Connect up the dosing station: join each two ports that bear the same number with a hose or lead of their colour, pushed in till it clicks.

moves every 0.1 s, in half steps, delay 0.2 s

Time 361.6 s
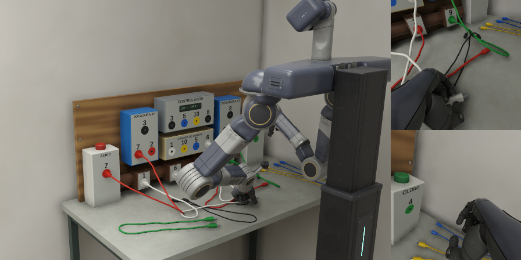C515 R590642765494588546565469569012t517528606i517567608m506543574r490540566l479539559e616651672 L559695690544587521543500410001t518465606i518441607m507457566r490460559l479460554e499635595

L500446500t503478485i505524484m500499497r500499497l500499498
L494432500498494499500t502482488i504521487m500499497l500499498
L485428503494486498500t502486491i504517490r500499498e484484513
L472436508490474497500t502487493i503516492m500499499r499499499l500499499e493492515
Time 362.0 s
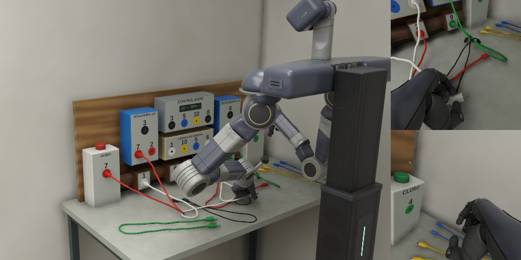C515 R590642765494588546565469569012t517528606i517567608m506543574r490540566l479539559e616651672 L558687691544587521544500410002t518465606i518441608m507456563r490459557l479459552e496632596

L457448513487460494500m500499501r499498499e508506515
L447458513484452491500t502484491i504517490e517514514
L440462515482448490500t502481488i504519487e519516521
L437464515483446489500t502481489i504519488r500499500e518512528
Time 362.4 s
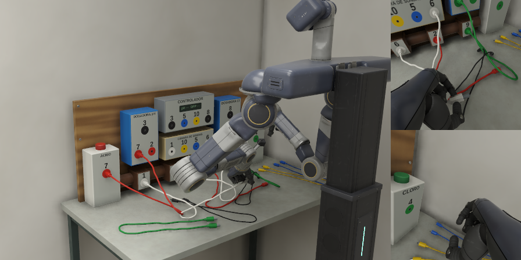C515 R590642765494588546565469569012t517528606i517567608m506543574r490540566l479539559e616651672 L550674693542587524563490423003t518466606i518442608m507455561r490458555l478458550e497633599

L437466515486444485500e514508530
L437466515487444484500e508502533
L437466515487446484500t502485492i503516491e506496536
L437466515490446481500i503515491e503494534
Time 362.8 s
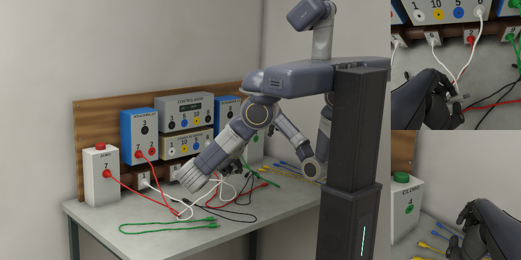C515 R590643765494589546565469569012t517528606i517567608m506543574r490540566l479539559e616651672 L536666697540586531587475457003t518466606i519442608m507454562r490457555l478458550e500635605

L436468514493446481500e500492531
L433472514496446480500e498490527
L430476517500446479500e497490521
L429482518503446479500e499492517
